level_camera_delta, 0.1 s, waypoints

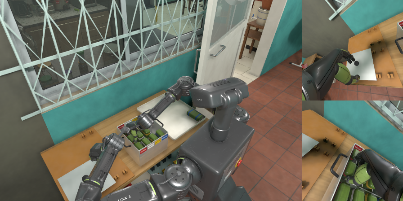R -122 954 849, -9 99 -6, -61 0 79, 33, tips 15 14 124, 15 79 125, 6 45 63, -10 42 56, -22 41 51. L -240 871 638, -1 100 1, 88 1 -47, 50, tips 15 -14 124, 24 -79 125, 7 -79 125, -10 -40 66, -22 -39 60. Base. Camera 1089, 0 62 78, 100 1 0

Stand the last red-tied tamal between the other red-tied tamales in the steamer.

R500501500500500500504t500497500i500503500m500499501r500500500l501499501 L500500500500500500499t500500500i500500500m500500500r500500500l501500499 B500500500
